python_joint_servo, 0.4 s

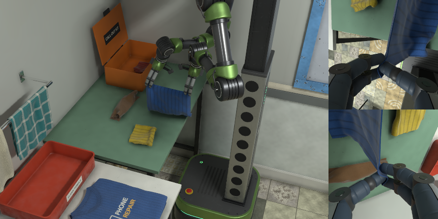R joints -56 7 97 -25 -105 -38, 393 159 197, 30 42 -86, -14 91 39, 0, tips 0 -4 142, 12 4 144, -12 4 145. L joints -53 -43 137 3 -77 142, 181 159 197, 12 42 -90, 6 -91 -42, 0, tips 0 3 141, 12 -6 144, -12 -5 144. Torso joints 799. Base. Camera -290 1824 1401, 27 -75 -60, -94 -34 1
right.servo_j([-0.978, 0.114, 1.695, -0.437, -1.829, -0.656])
right.gripper.move(0.000)
right.move_thumb(0.000, -0.004, 0.142)
right.move_index(0.012, 0.004, 0.144)
right.move_middle(-0.012, 0.004, 0.145)
left.servo_j([-0.922, -0.751, 2.393, 0.057, -1.353, 2.472])
left.gripper.move(0.000)
left.move_thumb(0.000, 0.003, 0.141)
left.move_index(0.012, -0.006, 0.144)
left.move_middle(-0.012, -0.005, 0.144)
torso.move(0.799)
base.move(0.000, 0.000, 0.000)

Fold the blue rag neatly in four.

right.servo_j([-0.992, 0.183, 1.555, -0.391, -1.797, -0.621])
right.move_thumb(0.000, 0.009, 0.135)
right.move_index(0.012, -0.008, 0.139)
right.move_middle(-0.012, -0.007, 0.139)
left.servo_j([-0.740, -0.793, 2.346, 0.119, -1.300, 2.280])
left.move_thumb(0.000, -0.007, 0.136)
left.move_index(0.012, 0.004, 0.140)
left.move_middle(-0.012, 0.005, 0.139)
